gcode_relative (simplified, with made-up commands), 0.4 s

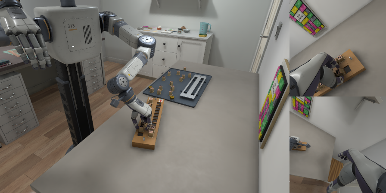R 469 -328 1261, 0 0 -100, 100 0 0, 96, tips 15 -12 123, 21 106 124, 4 106 125, -13 107 122, -28 104 102. L 607 -33 907, 0 0 -100, -85 -53 0, 16, tips 16 -25 124, 16 -68 125, 7 -44 68, -10 -42 59, -21 -39 55. Base. Camera 1046 -487 1434, -59 63 -50, 73 69 1

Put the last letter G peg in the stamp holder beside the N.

T2 G91 G1 X-1.6 Y5.6 Z29.0 A0.0 B0.0 C0.0 S15.5
T2 M100 (middle) 0.0 1.3 3.9
T2 M100 (ring) 0.1 0.2 3.0
T2 M100 (little) -0.2 0.0 2.7
